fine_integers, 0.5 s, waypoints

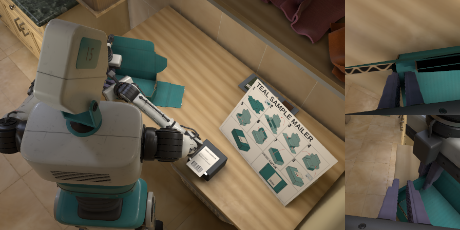R 483 58 81, 56 53 -63, 68 -73 -1, 15. L 563 50 28, 11 -2 -99, -12 -99 0, 9. Base. Camera -417 -262 1430, 49 1 -87, 6 -100 2
48325,5785,8061,-23985,-9432,-11379,1496,56283,4994,2802,31206,-1877,1723,913,0,0,0

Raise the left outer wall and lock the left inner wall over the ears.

48426,5456,7455,-24490,-9619,-10839,0,56279,4965,2701,31173,-1889,1685,1813,-51,-1,0
